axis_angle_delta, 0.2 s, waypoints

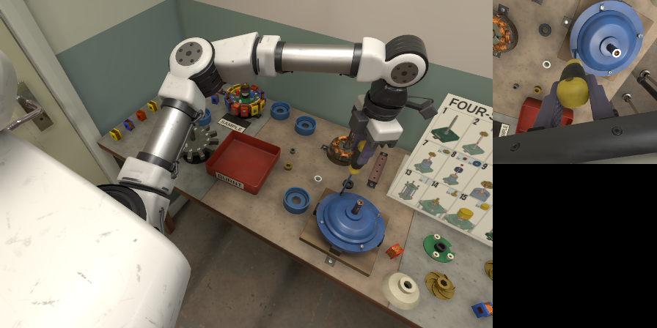R 686 -263 1029, -1 0 -100, -79 -61 0, 30. Base. Camera 199 -266 1499, 54 34 -77, 53 -85 -1

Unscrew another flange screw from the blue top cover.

position: -0.1 0.0 -0.4; rotation: 0.02 0.00 1.00 30.5; gripper: 2.0
base: 0.0 0.0 0.0
